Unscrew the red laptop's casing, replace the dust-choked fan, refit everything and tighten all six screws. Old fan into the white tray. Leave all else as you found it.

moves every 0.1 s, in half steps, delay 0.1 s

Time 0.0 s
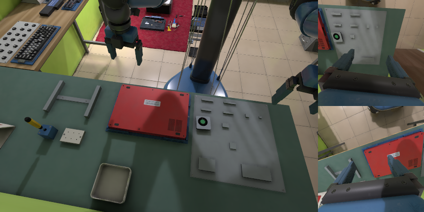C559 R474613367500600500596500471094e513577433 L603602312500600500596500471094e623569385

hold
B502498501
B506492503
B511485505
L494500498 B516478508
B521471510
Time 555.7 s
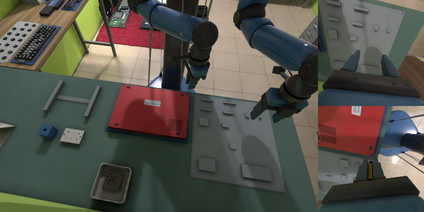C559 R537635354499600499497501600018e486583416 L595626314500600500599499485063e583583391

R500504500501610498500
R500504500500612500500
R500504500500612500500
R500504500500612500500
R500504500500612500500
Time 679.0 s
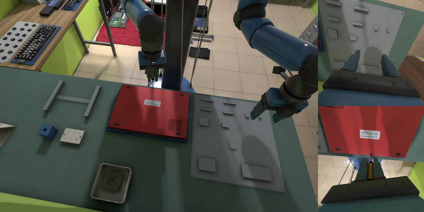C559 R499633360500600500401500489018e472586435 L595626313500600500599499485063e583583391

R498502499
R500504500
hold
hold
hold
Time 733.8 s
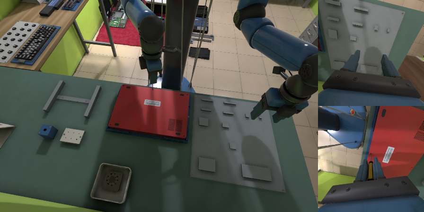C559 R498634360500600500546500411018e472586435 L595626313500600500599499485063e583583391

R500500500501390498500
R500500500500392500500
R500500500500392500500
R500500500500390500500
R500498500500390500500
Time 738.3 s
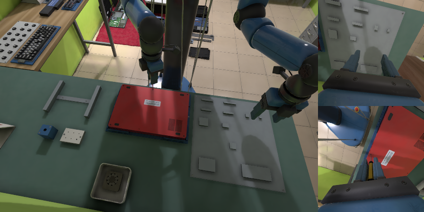C559 R499635360500600500522500402018e472586435 L595626313500600500599499485063e583583391

R497504501500612500500
R499504502500612500500
R499504502502612501500
R499504502502604501500
R499504502502564501500
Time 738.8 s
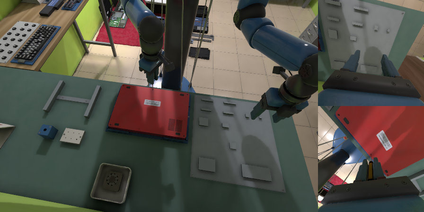C559 R498635360500600500427500432018e472586435 L595626313500600500599499485063e583583391

R499504502500524500500
hold
hold
R499498502
R499494502502494501500
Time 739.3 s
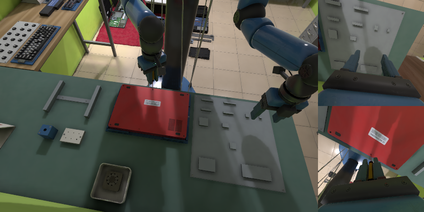C559 R498635360500600500415500447018e472586435 L595626313500600500599499485063e583583391

R500494500500454500500
R500498500500412500500
R500500500500396500500
R500500500500392500500
R500500500500390500500
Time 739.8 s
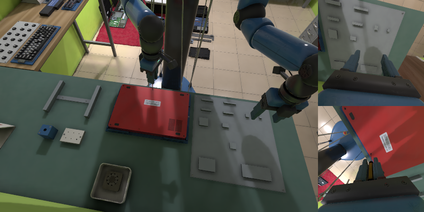C559 R498634360500600500475500403018e472586435 L595626313500600500599499485063e583583391

R500500500500390500500
R500500500500392500500
R500498500500392500500
R500498500500390500500
R500500500500390500500
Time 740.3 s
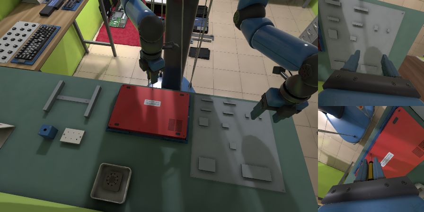C559 R498634360500600500571500430018e472586435 L595626313500600500599499485063e583583391

R499500502500392500500
R499500502502392501500
R500500500502390501500
R500498500500390500500
R500498500500392500500
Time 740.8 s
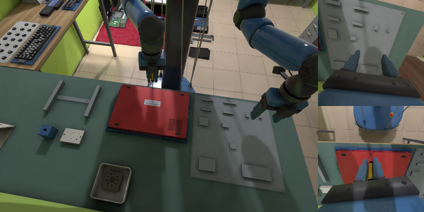C559 R498634360500600500596500527018e472586435 L595626313500600500599499485063e583583391

R500500500500392500500
R502500501500390500500
R500500500500390500500
R500500500500392500500
R500498500500392500500
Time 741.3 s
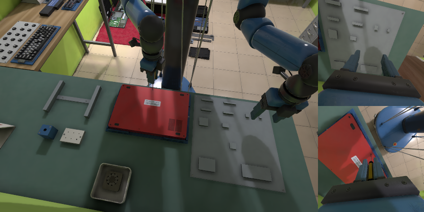C559 R498634360500600500536500593018e472586435 L595626313500600500599499485063e583583391

R500498500500390500500
R500500500500390500500
R500500500500392500500
R500500500500392500500
R500500500501390498500
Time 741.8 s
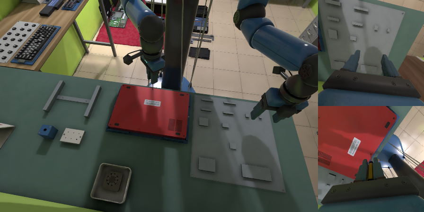C559 R498634360500600500438500578018e472586435 L595626313500600500599499485063e583583391

R500500500501390498500
R500500500500392500500
R500502500500398500500
R500504500500436500500
R500504500500486500500
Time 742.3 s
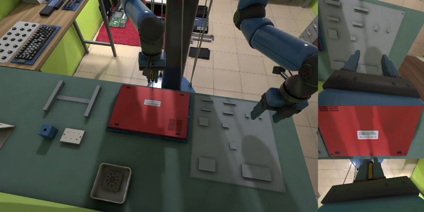C559 R498635360500600500400500492018e472586435 L595626313500600500599499485063e583583391

R499504502500544500500
R499504502500588500500
R499504502500608500500
R500504500500612500500
R500504500500612500500
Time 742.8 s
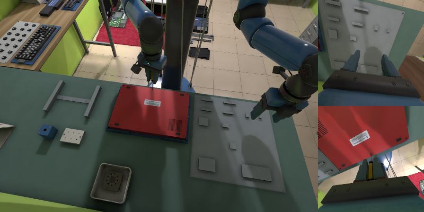C559 R498635360500600500419500559018e472586435 L595626313500600500599499485063e583583391

R500504500500612500500
R500504500500610500500
R500504500500612500500
R500504500500612500500
R500504500500612500500
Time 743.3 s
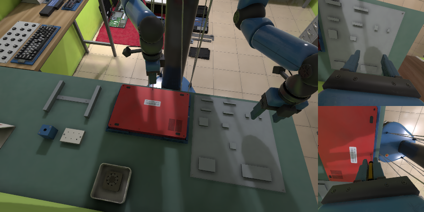C559 R498635360500600500511500599018e472586435 L595626314500600500599499485063e583583391

R500504500500612500500
R500504500500610500500
R499504502500612500500
R499504502500612500500
R499504502500612500500
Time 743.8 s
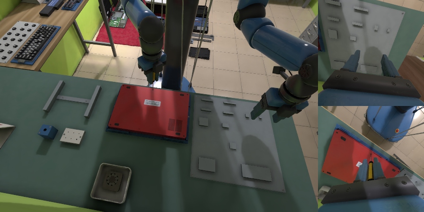C559 R498635360500600500587500550018e472586435 L595626313500600500599500485063e583583391

R499504502502612501500
R499504502502610501500
R500504500500610500500
R500504500500612500500
R499504502500612500500
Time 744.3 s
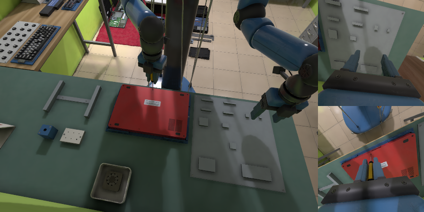C559 R499635360500600500582500442018e472586435 L595626313500600500599499485063e583583391

R499504502500612500500
R500504500500612500500
R500504500500612500500
R499504502500612500500
R499504502500612500500
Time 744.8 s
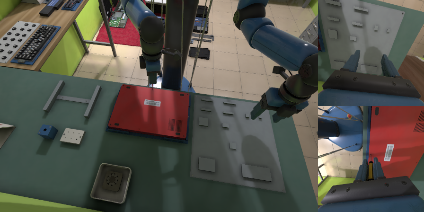C559 R499635360500600500491500400018e472586435 L595626313500600500599499485063e583583391

R500504500500612500500
R500504500500610500500
R500504500500604500500
R499504502500566500500
hold
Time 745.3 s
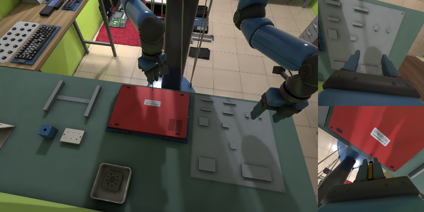C559 R499635360500600500416500445018e472586435 L595626313500600500599499485063e583583391

hold
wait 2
R500498500
R500494500500494500500
R500494500500456500500
R499498502500412500500
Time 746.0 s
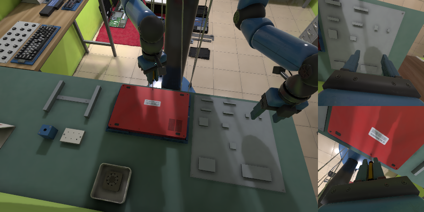C559 R499634360500600500417500445018e472586435 L595626313500600500599499485063e583583391

R499500502500394500500
R500500500500392500500
R500500500500392500500
R500500500500392500500
R500500500502390501500
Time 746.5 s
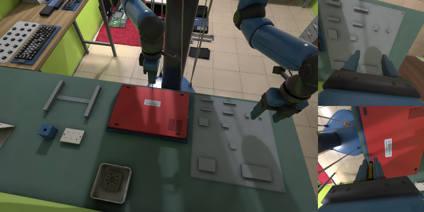C559 R498634360500600499506499400018e472586435 L595626313500600500599499485063e583583391

R500498500502390501500
R500498500501392498500
R500500500501392498500
R500502500500392500500
R500502500500398500500
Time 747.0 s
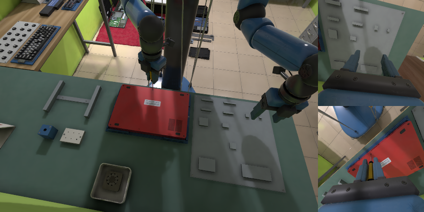C559 R498634360500600500589500455018e472586435 L595626313500600500599499485063e583583391

R500504500500436500500
R500506500500486500500
R499504502500542500500
R499504502500588500500
R499504502500608500500
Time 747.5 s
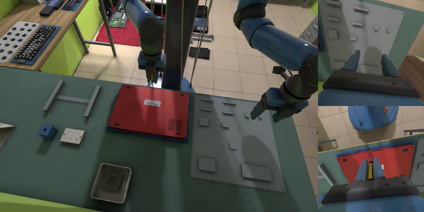C559 R498635360500600500595500469018e472586435 L595626313500600500599500485063e583582391

R500504500500612500500
R500504500500612500500
R499504502500612500500
R499504502500612500500
R500504500502612501500
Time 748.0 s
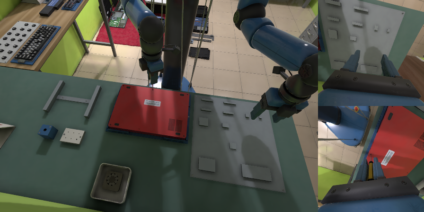C559 R498635360500600500532500405018e472586435 L595626313500600500599499485063e583583391

R500504500502612501500
R499504502500612500500
R499504502500612500500
R499504502500604500500
R500504500500564500500
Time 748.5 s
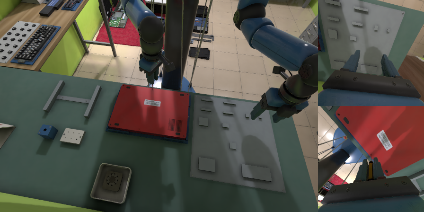C559 R498635360500600500427500432018e472586435 L595626313500600500599500485063e583583391

R500504500500524500500
hold
hold
hold
R500500500
R500496500
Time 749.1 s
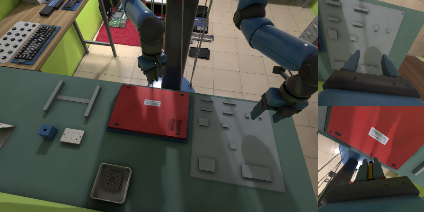C559 R499635360500600500415500447018e472586435 L595626313500600500599499485063e583583391

R500490500
R498484499500496500500
R487480488500476500500
R471480475500452500500
R456488465500436500500
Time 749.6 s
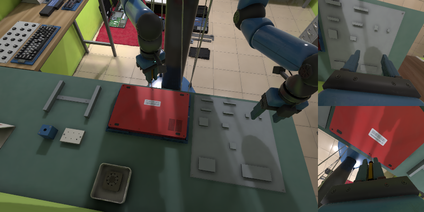C559 R496631358500600500423500436018e472586434 L595626313500600500599500485063e583583391

R446496457500426500500
R441500453499422502500
R441500453499422502500
R443498454500422500500
R443498454500422500500
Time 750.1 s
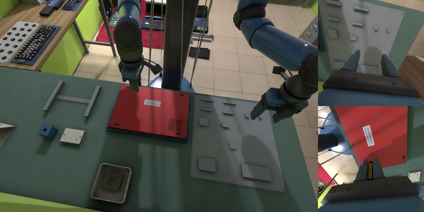C559 R481630346500600500483500401018e474586426 L595626313500600500599499485063e583583391

R441500453499422502500
R441500453499424502500
R441498453500422500500
R441498453500422500500
R443498454498422499500
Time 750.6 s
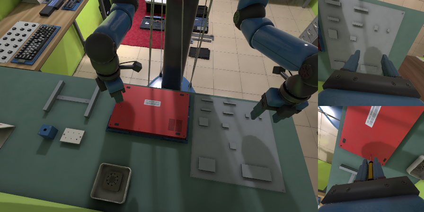C559 R464630332500600501560500420018e471583410 L595626313500600500599500485063e583583391

R443500454498422499500
R443500454499422502500
R441498453499422502500
R441498453500422500500
R443498454500422500500
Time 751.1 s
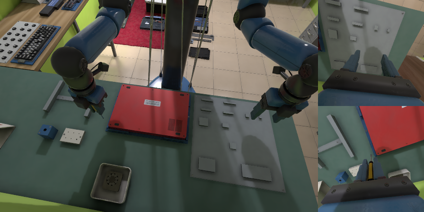C559 R448630318500600501598500482018e465578396 L595626313500600500599500485063e583583391

R443498454497422501500
R441500453497422501500
R442504455500424500500
R446508457500426500500
R453510462497434501500
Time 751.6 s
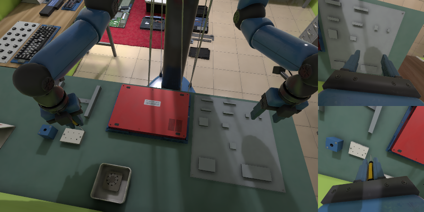C559 R432632306500600501585499552018e457569381 L595626313500600500599499485063e583583391

R464510471497450501500
R480506486500472500500
R495500496
hold
hold
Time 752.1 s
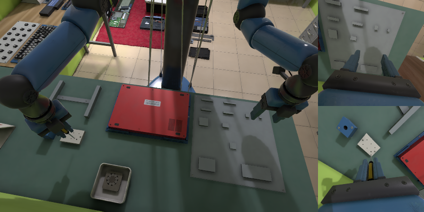C559 R427633301500600500570500571018e454564376 L595626313500600500599499485063e583583391

hold
hold
R497512503
R495522507
R496518505
R499510502
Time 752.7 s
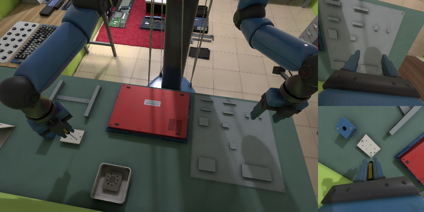C559 R426636302500600500570500571018e453564376 L595626313500600500599499485063e583583391

R500506500
R500504500
R500504500
hold
hold
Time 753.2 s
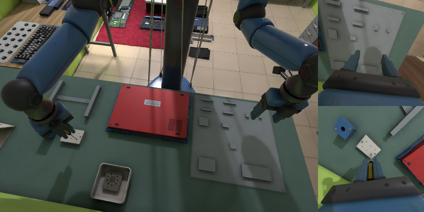C559 R426638302500600500570500571018e453564376 L595626313500600500599499485063e583583391

hold
R499498502
R499494502
R500490500
R502486501
R503480497
